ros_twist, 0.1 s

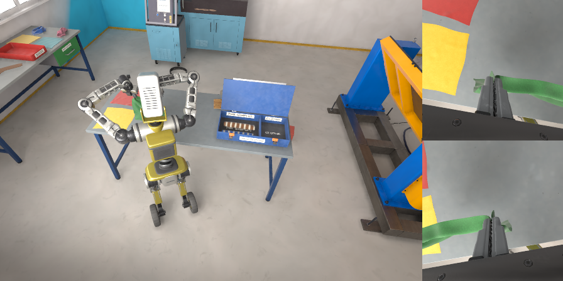R 337 -84 309, 37 -21 -90, -50 -87 0, 2. L 429 78 309, 37 -22 -90, -50 -87 0, 2. Base. Camera -1125 105 1386, 63 -27 -73, -37 -93 2

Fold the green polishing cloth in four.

right_twist: {linear: {x: -0.075, y: 0.040, z: -0.012}, angular: {x: 0.17, y: 0.10, z: -0.01}}
right_gripper: {position: 0.000}
left_twist: {linear: {x: -0.085, y: 0.039, z: -0.010}, angular: {x: 0.14, y: 0.14, z: -0.02}}
left_gripper: {position: 0.000}
cmd_vel: {linear: {x: 0.000, y: 0.000}, angular: {z: 0.00}}
